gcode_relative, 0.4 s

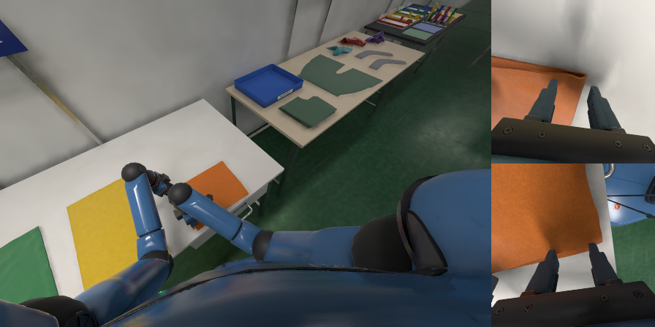R 372 162 863, -2 10 -100, -93 -36 -2, 47. L 524 247 863, 12 -25 -96, 90 44 0, 47. Base. Head -12 55. Camera 101 -15 1596, 56 -12 -82, -21 -98 0

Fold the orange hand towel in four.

T1 G91 G1 X0.3 Y2.6 Z-1.5 A-1.5 B0.4 C3.9 S46.7
